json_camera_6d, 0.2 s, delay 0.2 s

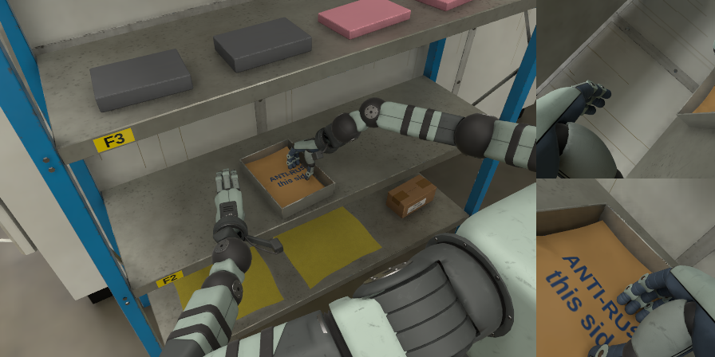R 84 -22 1130, -15 81 57, -66 -51 55, 46, tips 13 10 105, 18 69 105, 4 68 105, -10 68 102. L -69 57 922, -1 9 100, 16 98 -8, 81, tips 12 31 89, 18 -110 89, 3 -110 91, -11 -111 88. Camera 1336, -6 -72 -69
{"right": {"position": [0.084, -0.022, 1.130], "rotation": [-0.736, 0.294, -0.609, -0.660, -0.509, 0.552], "gripper": 0.046, "thumb": [0.013, 0.010, 0.105], "index": [0.018, 0.069, 0.105], "middle": [0.004, 0.068, 0.105], "ring": [-0.010, 0.068, 0.102]}, "left": {"position": [-0.069, 0.057, 0.922], "rotation": [0.986, -0.163, 0.026, 0.164, 0.983, -0.083], "gripper": 0.081, "thumb": [0.012, 0.031, 0.089], "index": [0.018, -0.110, 0.089], "middle": [0.003, -0.110, 0.091], "ring": [-0.011, -0.111, 0.088]}}

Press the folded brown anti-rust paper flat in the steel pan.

{"right": {"position": [0.087, -0.013, 1.138], "rotation": [-0.738, 0.293, -0.608, -0.660, -0.503, 0.558], "gripper": 0.021, "thumb": [0.013, 0.024, 0.102], "index": [0.018, 0.056, 0.104], "middle": [0.003, 0.061, 0.105], "ring": [-0.010, 0.058, 0.102]}, "left": {"position": [-0.070, 0.058, 0.923], "rotation": [0.986, -0.163, 0.026, 0.164, 0.983, -0.084], "gripper": 0.081, "thumb": [0.012, 0.031, 0.089], "index": [0.018, -0.110, 0.090], "middle": [0.004, -0.110, 0.091], "ring": [-0.011, -0.111, 0.087]}}
